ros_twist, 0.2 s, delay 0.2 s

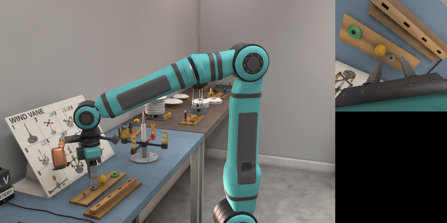R 472 301 852, 0 0 -100, -78 63 0, 48. Camera -247 1070 1340, 47 -85 -24, -88 -48 -1

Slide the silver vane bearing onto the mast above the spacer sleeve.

twist: {linear: {x: 0.001, y: -0.002, z: -0.023}, angular: {x: 0.00, y: 0.00, z: 0.00}}
gripper: {position: 0.048}
